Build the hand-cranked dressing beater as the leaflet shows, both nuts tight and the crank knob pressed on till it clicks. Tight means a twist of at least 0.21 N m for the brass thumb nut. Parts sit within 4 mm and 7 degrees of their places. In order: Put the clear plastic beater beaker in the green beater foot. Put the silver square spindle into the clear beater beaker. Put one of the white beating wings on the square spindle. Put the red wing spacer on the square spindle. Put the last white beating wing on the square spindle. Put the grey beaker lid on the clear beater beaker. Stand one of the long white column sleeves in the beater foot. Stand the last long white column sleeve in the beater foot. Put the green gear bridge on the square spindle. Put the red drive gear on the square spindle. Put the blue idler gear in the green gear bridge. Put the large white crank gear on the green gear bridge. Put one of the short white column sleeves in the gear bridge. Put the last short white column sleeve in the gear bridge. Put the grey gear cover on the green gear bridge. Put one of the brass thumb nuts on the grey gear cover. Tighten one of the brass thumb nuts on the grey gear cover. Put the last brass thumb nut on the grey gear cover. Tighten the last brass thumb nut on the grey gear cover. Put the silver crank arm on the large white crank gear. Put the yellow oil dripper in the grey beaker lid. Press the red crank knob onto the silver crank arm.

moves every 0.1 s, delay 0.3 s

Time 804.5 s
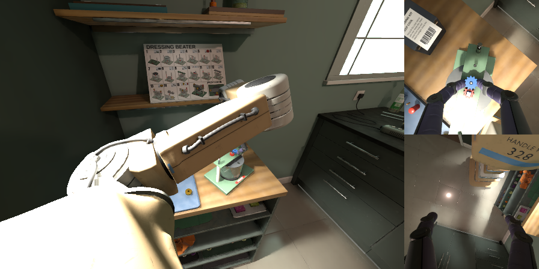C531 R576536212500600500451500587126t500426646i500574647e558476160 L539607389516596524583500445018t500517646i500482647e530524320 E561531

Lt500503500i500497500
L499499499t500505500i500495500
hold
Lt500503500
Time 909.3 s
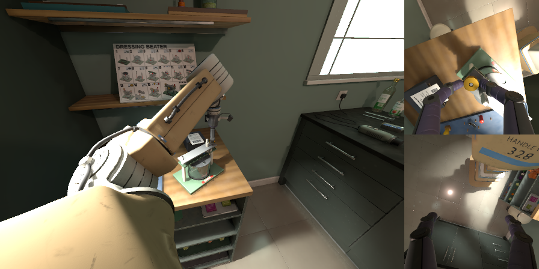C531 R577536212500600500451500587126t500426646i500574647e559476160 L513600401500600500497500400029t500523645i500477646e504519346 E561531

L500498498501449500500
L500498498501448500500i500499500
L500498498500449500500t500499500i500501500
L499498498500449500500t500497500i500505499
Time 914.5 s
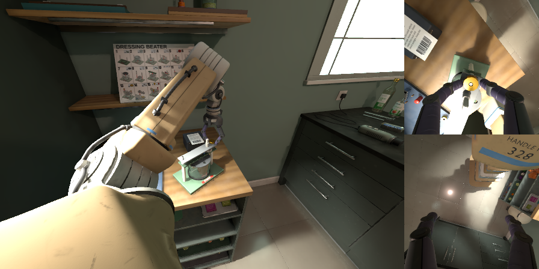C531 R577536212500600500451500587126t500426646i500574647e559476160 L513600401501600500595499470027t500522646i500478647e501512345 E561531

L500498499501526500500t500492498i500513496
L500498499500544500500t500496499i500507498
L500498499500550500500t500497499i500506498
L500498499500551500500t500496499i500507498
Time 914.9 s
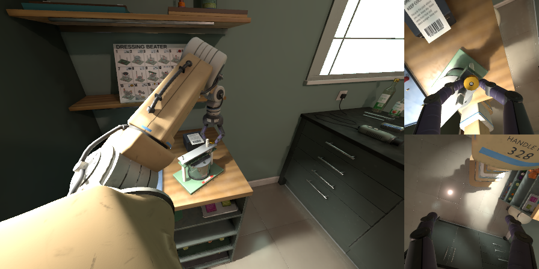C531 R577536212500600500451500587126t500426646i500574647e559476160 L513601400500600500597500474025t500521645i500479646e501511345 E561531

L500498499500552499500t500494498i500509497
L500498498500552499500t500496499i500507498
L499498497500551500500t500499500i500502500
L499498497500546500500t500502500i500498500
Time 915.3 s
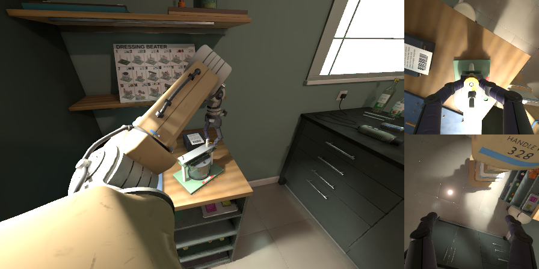C531 R577536213500600500451500587126t500426646i500574647e559476160 L513600401500600500551500414025t500521645i500479646e503516346 E561531

Lt500502500i500498500
L499498498500498500500t500502500
L499498498500474500500i500499500e495493500
L499498498500457500500
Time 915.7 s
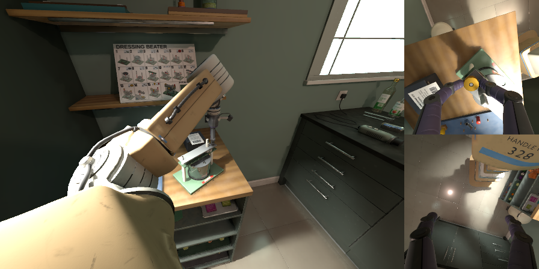C531 R577536212500600500451500587126t500426646i500574647e559476159 L513600401500600500494500400029t500523646i500477646e505519346 E561531

L499498498500449500500t500501500
L499499498500448500500
L500499498500448500500
L500498498500448500500t500496500i500504500
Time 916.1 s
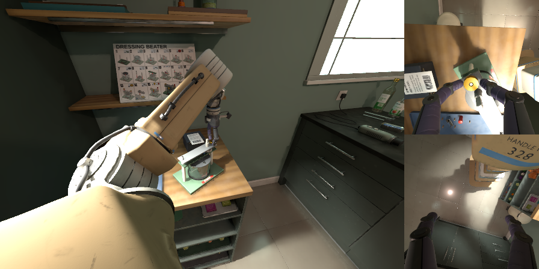C531 R577536212500600500451500587126t500426646i500574647e559476160 L513600401500600500547500411031t500524646i500476646e503515346 E561531

L499498498501448500500t500497499i500504499
L500497499501454500500t500493498i500510497
L500497498500475500500t500491497i500515495
L500498498500501500500i500515495
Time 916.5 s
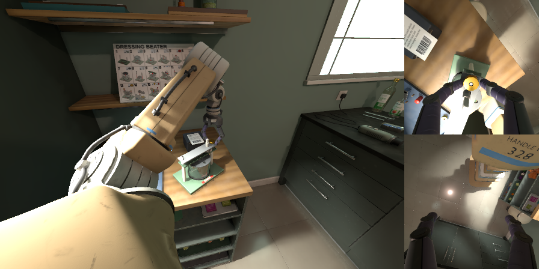C531 R577536212500600500451500587126t500426646i500574647e559476160 L513600400501600500595499470027t500522646i500478646e501512345 E561531

L500498498501527500500t500491497i500515495e502503501
L500498499501544500500t500492498i500513496
L500498498500551500500t500494498i500511497
L500498498500551500500t500493498i500513496
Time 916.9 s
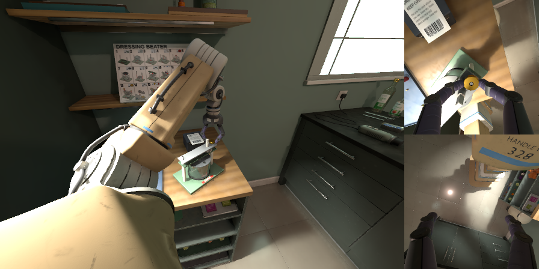C531 R577536212500600500451500587126t500426646i500574647e559476160 L513600400501600500597500475025t500521645i500479646e501511345 E561531

L500498498500552500500t500492497i500515495
L500498498500551500500t500494498i500511496
L499498498500552500500t500498499i500503499
L499498498500546500500t500501500i500498500
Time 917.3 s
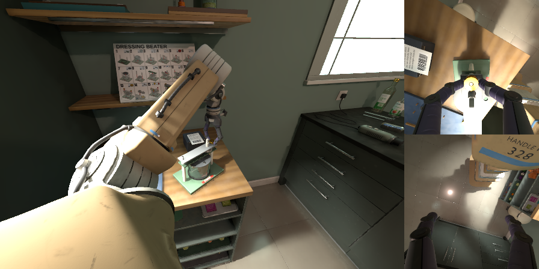C531 R577536212500600500451500587126t500426646i500574647e559476160 L513600401500600500552500415025t500520645i500479646e503515345 E561531

L500498498500527500500t500502500i500497500
Li500498500
hold
Lt500501500
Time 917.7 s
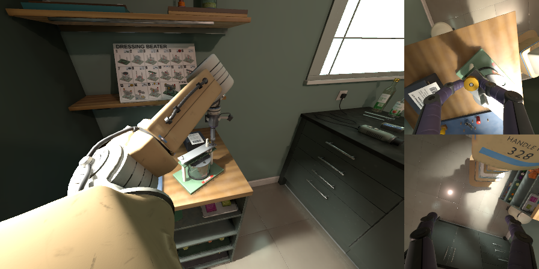C531 R577536212500600500451500587126t500426646i500574647e559476160 L513600401500600500491500400028t500522645i500477646e505519346 E561531

L499499498500499500500t500502500
L499499498500497500500t500502501e497497501
L499499498500490500500
L498498498500472500500i500499501
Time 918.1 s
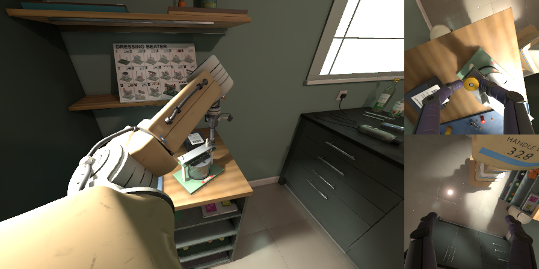C531 R577536212500600500451500587126t500426646i500574647e559476160 L513600401500600500491500400030t500523645i500476646e505519347 E561531

L499498498500456500500
L499498498500450500500i500499500
L499498498500450500500
L500498499501450500500
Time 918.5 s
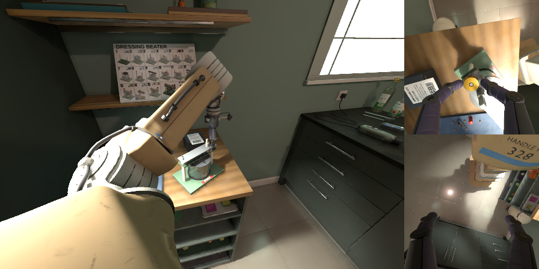C531 R577536212500600500451500587126t500426646i500574647e559476160 L513600401501600500530499405033t500525646i500475647e503517346 E561531

L500498498501448501500t500495500i500505500
L500498498500449501500
L500497498500454500500
L499498498501476500500t500497499i500504499
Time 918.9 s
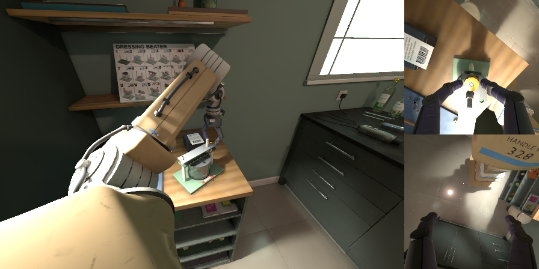C531 R577536212500600500451500587126t500426646i500574647e559476160 L513601401500600500588500452031t500524646i500476646e502513345 E561531

L499498499501501500500t500493497i500510496
L499498499500526500500t500489496i500515494e500503502
L499498499500543500500
L500498499500550500500t500488496i500515495
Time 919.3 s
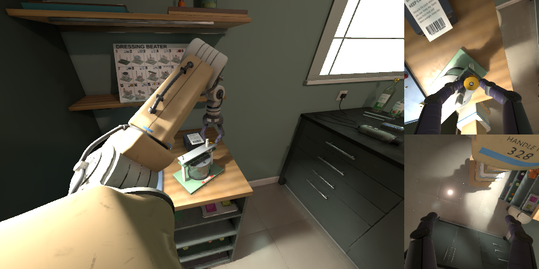C531 R577536212500600500451500587126t500426646i500574647e559476160 L513600401500600500599500487026t500521646i500479646e501511345 E561531

L500498498500552500500
L500498498500552499500
L500498498500552500500t500492498i500511497
L500498498500553500500t500498499i500503499
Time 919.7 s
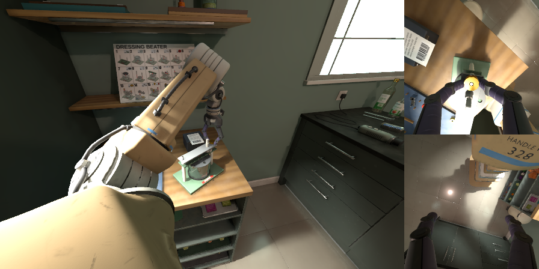C531 R577536213500600500451500587126t500426646i500574647e559476160 L513601401500600500568500426024t500520646i500479646e503514346 E561531

L500498498500547500500t500502500i500499500
L500498498500524500500t500503500i500497500
L499498498500499500500
L499498498500474499500e495493500
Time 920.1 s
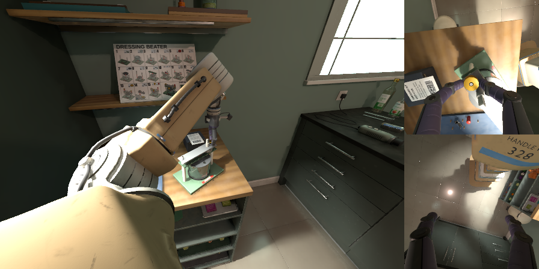C531 R577536212500600500451500587126t500426646i500574647e559476160 L513601401500600500499500400027t500522646i500478646e505519347 E561531

L499498498500456499500t500501500
L499498498500449500500t500501500
L499498498500449500500t500501500
L500498498500448500500t500501500
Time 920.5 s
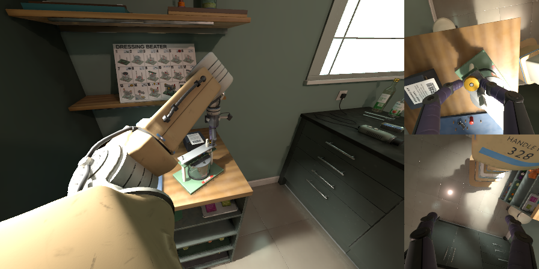C531 R577536212500600500451500587126t500426646i500574647e559476160 L513600401501600500529500404031t500524646i500476646e503517346 E561531

L499498498500449500500t500496500i500504500
L499498498501448501500
L500498498501454501500t500499500i500502500
L500498498500476500500t500496498i500506498
